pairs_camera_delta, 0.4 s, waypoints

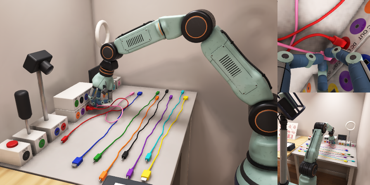R -184 49 1073, -32 85 43, -90 -42 16, 6, tips 0 -9 133, 12 3 145, -12 3 145. Base. Camera 446, -2 -94 -35

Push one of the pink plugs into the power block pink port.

position x=-6 y=-1 z=+2 rotation rx=+0.1 ry=-0.1 rz=+0.3 grip=-6 thumb thumb_x=+0 thumb_y=+4 thumb_z=-1 index index_x=-20 index_y=-5 index_z=-12 middle middle_x=+20 middle_y=-7 middle_z=-12 | base forward=+0 left=+0 turn_left=+0.0
